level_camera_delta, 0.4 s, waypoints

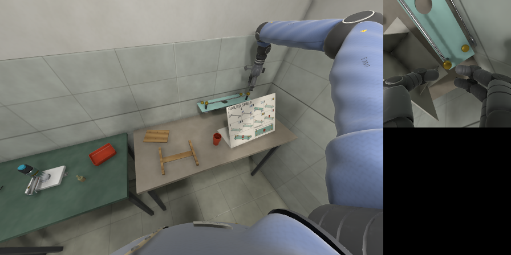R 448 516 883, 2 100 -1, 32 1 95, 32, tips 0 -28 159, 15 26 160, -15 26 160. Base. Camera 781, 0 74 68, 100 0 0

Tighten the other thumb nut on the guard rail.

R500495500500494499499t500499501i500500500m500500500 B500500500
